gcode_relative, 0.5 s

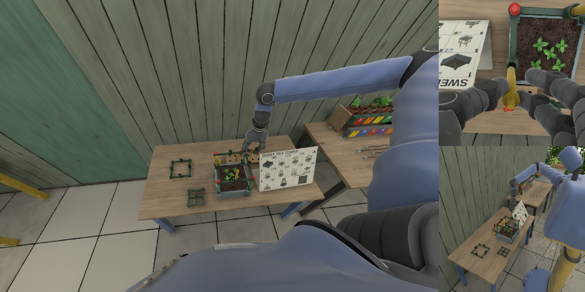R 596 -329 378, 1 -1 -100, 14 99 -1, 11, tips 0 -15 177, 15 25 178, -15 12 179. Base. Camera 132 -26 1037, 63 -15 -76, -23 -97 0

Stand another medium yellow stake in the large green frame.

G91 G1 X-1.7 Y0.3 Z-2.7 A0.1 B0.3 C0.0 S0.0
